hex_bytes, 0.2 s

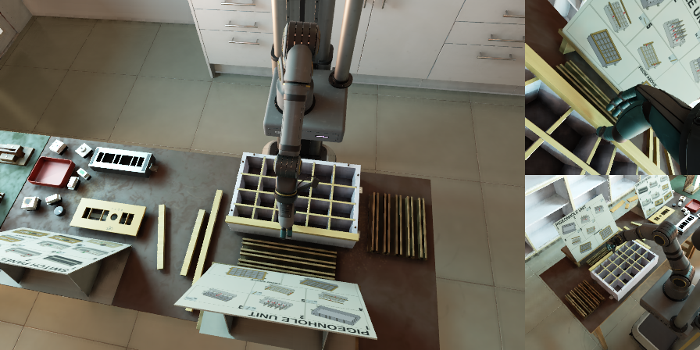R 2 969 336, 2 100 2, -18 2 -98, 31, tips 13 16 105, 19 61 105, 3 60 104. Base. Camera 1079, -7 88 47, 100 8 0

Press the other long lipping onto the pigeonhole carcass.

62289775A7D886EAC297F8008008007F18007FD7FF80580D800800800
